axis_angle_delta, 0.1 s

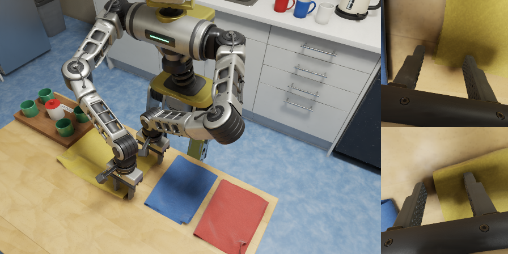R 467 69 824, 17 -8 -98, 0 -100 8, 50. L 298 70 824, 0 -8 -100, 0 -100 8, 50. Base. Camera 807 524 1691, -60 -35 -72, -51 86 1

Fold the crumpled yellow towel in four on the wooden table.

right position: 0.0 0.0 -0.1
left position: 0.0 0.0 -0.1
base: 0.0 0.0 0.0
